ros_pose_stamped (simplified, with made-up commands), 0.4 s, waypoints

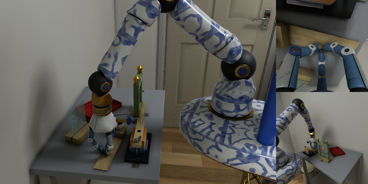R 431 279 18, 0 0 -100, 10 100 0, 13, tips 0 -15 145, 13 7 145, -13 7 145. Base. Camera 29 888 608, 37 -81 -46, -91 -41 0
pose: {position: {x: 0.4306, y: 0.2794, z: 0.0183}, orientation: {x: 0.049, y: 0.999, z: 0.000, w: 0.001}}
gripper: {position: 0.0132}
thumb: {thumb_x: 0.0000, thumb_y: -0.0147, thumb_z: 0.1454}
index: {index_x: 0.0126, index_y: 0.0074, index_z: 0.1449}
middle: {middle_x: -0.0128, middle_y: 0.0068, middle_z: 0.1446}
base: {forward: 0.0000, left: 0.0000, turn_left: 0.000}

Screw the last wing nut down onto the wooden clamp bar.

pose: {position: {x: 0.4256, y: 0.2662, z: 0.0483}, orientation: {x: 0.049, y: 0.999, z: 0.000, w: 0.000}}
gripper: {position: 0.0100}
thumb: {thumb_x: 0.0000, thumb_y: -0.0132, thumb_z: 0.1449}
index: {index_x: 0.0106, index_y: 0.0064, index_z: 0.1449}
middle: {middle_x: -0.0118, middle_y: 0.0069, middle_z: 0.1448}
